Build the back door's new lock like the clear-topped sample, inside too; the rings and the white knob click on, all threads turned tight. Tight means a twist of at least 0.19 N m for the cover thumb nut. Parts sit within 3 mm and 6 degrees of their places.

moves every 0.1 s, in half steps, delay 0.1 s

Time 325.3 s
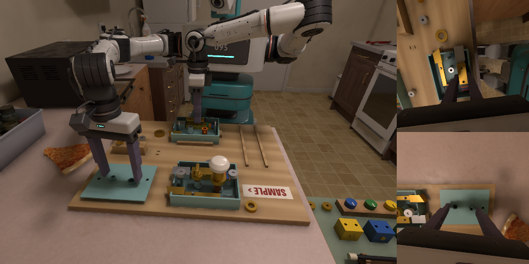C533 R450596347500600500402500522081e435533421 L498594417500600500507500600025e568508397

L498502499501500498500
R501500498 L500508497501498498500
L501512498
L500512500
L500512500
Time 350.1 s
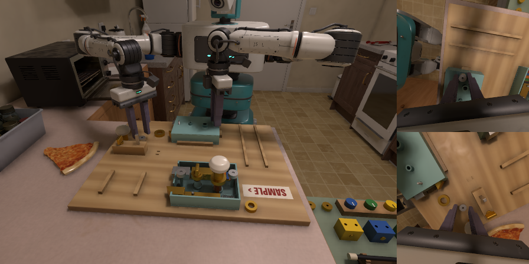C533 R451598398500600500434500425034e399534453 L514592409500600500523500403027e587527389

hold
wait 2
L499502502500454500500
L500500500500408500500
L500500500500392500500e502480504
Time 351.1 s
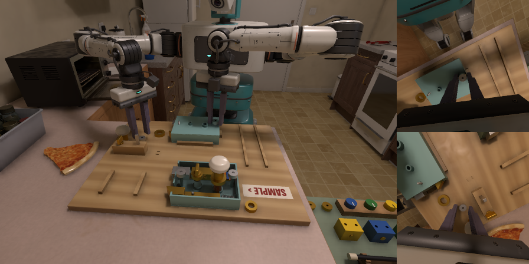C533 R451599398500600500434500425034e399534453 L514592409500600500596500472027e587522390

L500500500500390500500e499476507
L500500500500390500500
L500498500500390500500
L502500501500392500500e498476509
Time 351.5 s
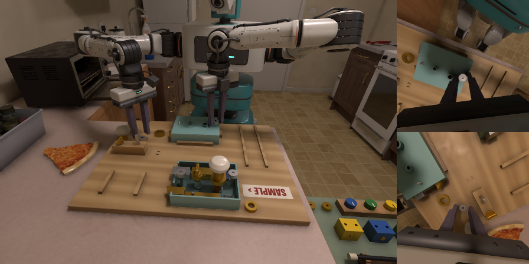C533 R451598398500600500434500425034e399534453 L514592409500600500585500552027e587518392

L500500500500392500500
L500500500500390500500e497474510
L500500500500390500500
L500500500500390500500e497474510
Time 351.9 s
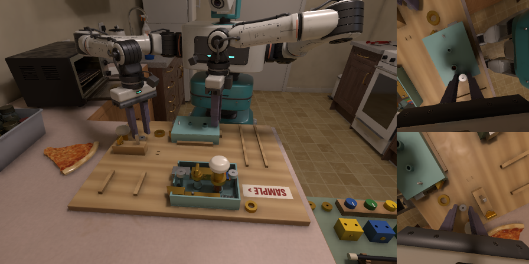C533 R451598398500600500434500425034e399534453 L514592409500600499520500598027e586512394

L500500500500390500500
L500500500500390500500e496470515
L500500500502390501500
L500498500500390500500e494470516
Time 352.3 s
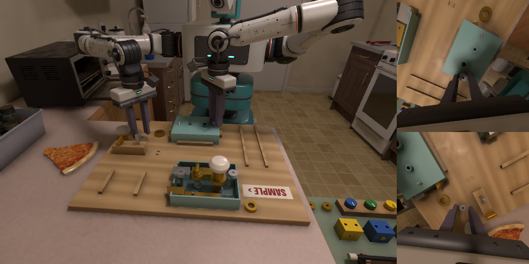C533 R451599398500600500434500425034e399534453 L514593409500600500441501581027e585506396

L500498500500392500500
L499500502500392500500e492468519
L500500500500390500500
L500500500500390500500e491464524
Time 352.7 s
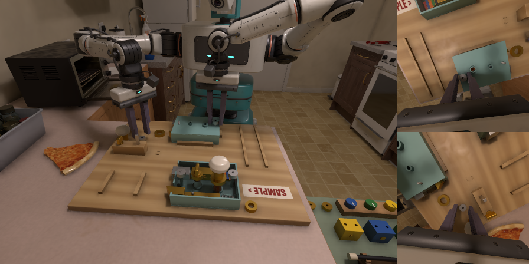C533 R451598398500600500434500425034e399534453 L514592409500600500401500512027e584500400

L500500500502390501500
L500500500500390500500e488464527
L500500500500398500490
L500500500500430500500
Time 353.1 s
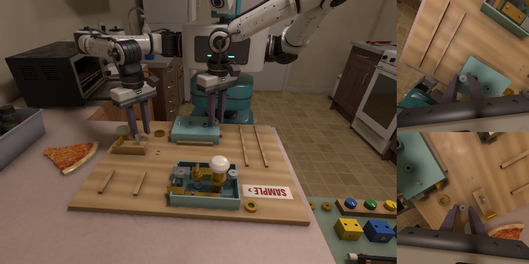C533 R451598398500600500434500425034e399534453 L514592409500600500424500435027e581492405

L500500500500466500500
L500500500500488500500
hold
hold
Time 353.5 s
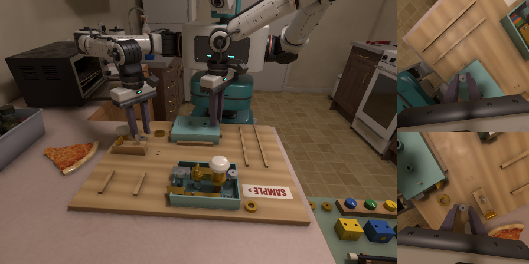C533 R451598398500600500434500425034e399534453 L514592409500600500442500418022e580490408

L500500500500500500494
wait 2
L500500500500546500500e508512491
L500500500500594500500
L500500500500610500500e516534471
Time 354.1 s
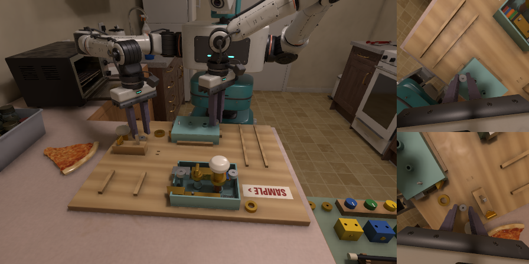C533 R451599398500600500434500425034e399534453 L514592409500600500425500434021e581491407

L500500500500610500500
L502500501500610500500
L502500501500610500500e511532478
L502500501500610500500
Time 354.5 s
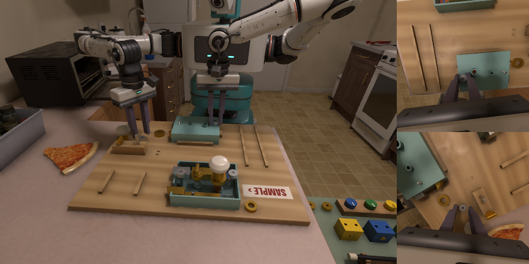C533 R451598398500600500434500425034e399534453 L514593409500600500401500511021e584499401

L502500501500610500500e508530484
L502500501500610500500
L502498501501610498500e504528485
L503498500501610498500
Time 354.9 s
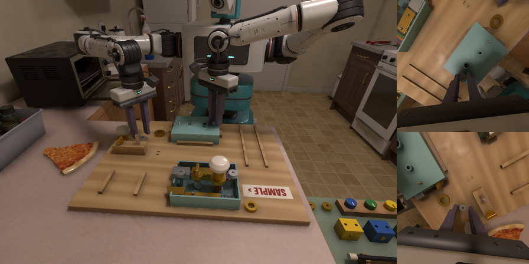C533 R451599398500600500434500425034e399534453 L514593409500600500441500581021e585506397

L503498500500610500500e505524488
L503498500500610500500
L503498500500610500500
L503498500500610500500e502522491
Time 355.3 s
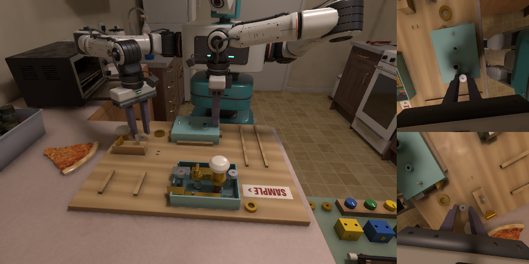C533 R451598398500600500434500425034e399534453 L514593409500600500520500598021e586512394

L503498500500610500500
L503498500500610500500
L501498498500610500500e502520494
L501498498500610500500
